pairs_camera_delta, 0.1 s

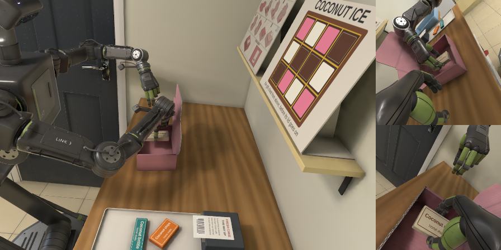R -142 40 1131, -14 84 52, -12 -53 84, 50, tips 16 14 125, 24 79 125, 6 79 125, -10 43 56, -22 42 51. L -186 -117 1252, 10 81 57, -36 -51 78, 45, tips 15 -17 124, 23 -77 126, 7 -77 125, -10 -40 66, -21 -39 59. Base. Camera 706, 10 -85 -51

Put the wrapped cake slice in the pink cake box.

R: position x=-2 y=+22 z=+13 rotation rx=+0.1 ry=+0.1 rz=-0.1 grip=-15 thumb thumb_x=+0 thumb_y=+12 thumb_z=-2 index index_x=-1 index_y=-6 index_z=-1 middle middle_x=+0 middle_y=-6 middle_z=-2 ring ring_x=+0 ring_y=+0 ring_z=+0 little little_x=+0 little_y=+0 little_z=+0 | L: position x=+0 y=+0 z=+0 grip=-1 thumb thumb_x=+0 thumb_y=+0 thumb_z=+0 index index_x=+0 index_y=+0 index_z=+0 middle middle_x=+0 middle_y=+0 middle_z=+0 ring ring_x=+0 ring_y=+0 ring_z=+0 little little_x=+0 little_y=+0 little_z=+0 | base forward=+0 left=+0 turn_left=+0.0
